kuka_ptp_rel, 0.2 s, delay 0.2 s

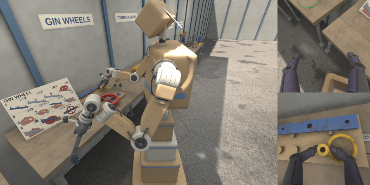R joints 31 -1 22 73 10 -66 92, 581 -408 39, 57 -9 -81, -49 -83 -26, 26, tips 0 -20 145, 0 23 146. L joints 19 17 -5 120 17 -107 100, 462 374 164, 51 19 -84, 34 -94 0, 126, tips 0 75 146, 0 -74 147. Torso joints 589. Base. Camera 120 779 678, 5 -86 -51, -100 -3 -4

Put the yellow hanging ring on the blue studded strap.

R: PTP_REL {A1 -1.68, A2 2.10, A3 -5.71, A4 8.33, A5 4.19, A6 -8.58, A7 1.28}
R: GRIP(11.0)
